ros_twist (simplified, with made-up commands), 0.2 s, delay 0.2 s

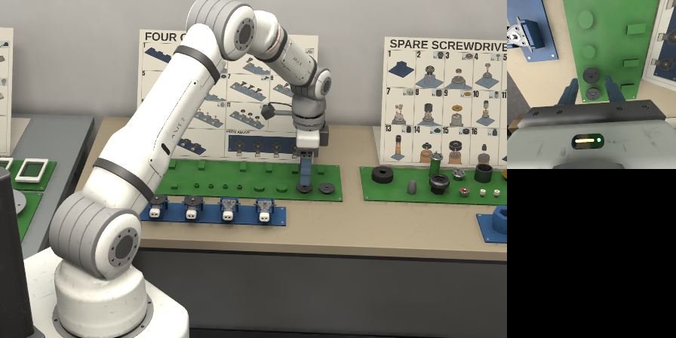R 680 99 48, 1 1 -100, 74 67 1, 50. Base. Camera -545 -913 1024, 62 59 -52, 70 -71 2

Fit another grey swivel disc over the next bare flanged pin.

twist: {linear: {x: 0.002, y: 0.000, z: -0.055}, angular: {x: 0.00, y: 0.00, z: 0.00}}
gripper: {position: 0.050}
cmd_vel: {linear: {x: 0.000, y: 0.000}, angular: {z: 0.00}}
